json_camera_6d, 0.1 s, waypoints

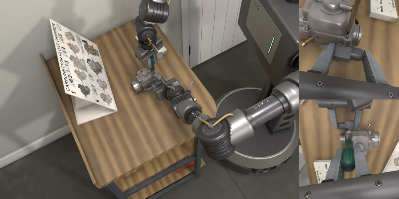R 8 -153 1258, 12 49 86, -72 64 -27, 18. L 43 -74 1373, -33 -32 89, 87 -47 15, 50. Base. Camera 1989, -12 -49 -86
{"right": {"position": [0.008, -0.153, 1.258], "rotation": [0.682, 0.591, -0.430, -0.722, 0.638, -0.268], "gripper": 0.018}, "left": {"position": [0.043, -0.074, 1.373], "rotation": [-0.376, -0.821, -0.429, 0.867, -0.475, 0.149], "gripper": 0.050}, "base": [0.000, 0.000, 0.000]}

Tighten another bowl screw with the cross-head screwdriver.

{"right": {"position": [0.008, -0.151, 1.260], "rotation": [0.682, 0.590, -0.432, -0.721, 0.640, -0.265], "gripper": 0.008}, "left": {"position": [0.042, -0.074, 1.373], "rotation": [-0.370, -0.821, -0.436, 0.872, -0.468, 0.142], "gripper": 0.041}, "base": [0.000, 0.000, 0.000]}
